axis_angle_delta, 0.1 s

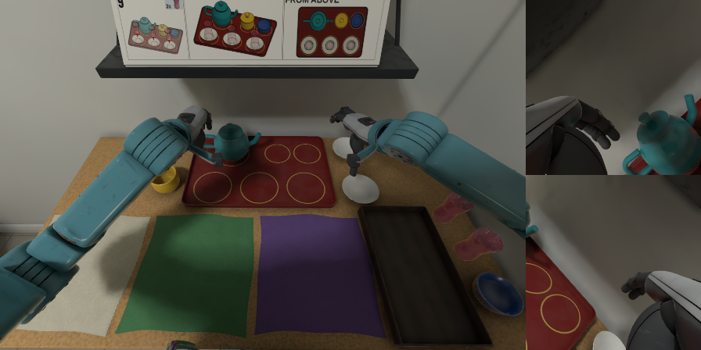R 572 -203 112, 25 5 -97, 95 17 26, 96, tips 15 -31 112, 21 124 112, 4 125 113. L 572 144 139, 38 0 -93, -93 3 -38, 55, tips 15 -12 124, 21 -82 126, 4 -82 125. Base. Head 0 52. Camera 152 0 531, 61 0 -79, 0 -100 0

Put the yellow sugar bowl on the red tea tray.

right position: 0.0 0.0 0.0; rotation: -0.91 -0.12 -0.40 0.1; thumb: 0.0 0.0 0.0; index: 0.0 0.1 0.0; middle: 0.0 0.0 0.0
left position: -1.9 3.8 -0.6; rotation: -0.02 0.92 -0.38 4.5; gripper: 6.4; thumb: 0.0 0.4 0.0; index: 0.0 -0.4 0.0; middle: 0.0 -0.4 0.0
base: 0.0 0.0 0.0
